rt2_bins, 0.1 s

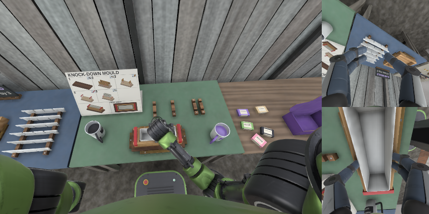R 383 -3 927, -1 0 -100, -100 -2 1, 71, tips 0 -45 145, 12 43 146, -12 43 147. L 162 666 1158, 33 17 -93, -47 88 0, 39, tips 0 29 145, 12 -28 147, -12 -27 147. Base. Camera 99 -2 1704, 51 -4 -86, -7 -100 0

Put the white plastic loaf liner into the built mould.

0 128 128 128 128 128 128 141 128 123 128 128 133 129 128 133 129 128 128 128 128 128 128 174 128 128 128 128 128 128 128 128 128 128 128 128
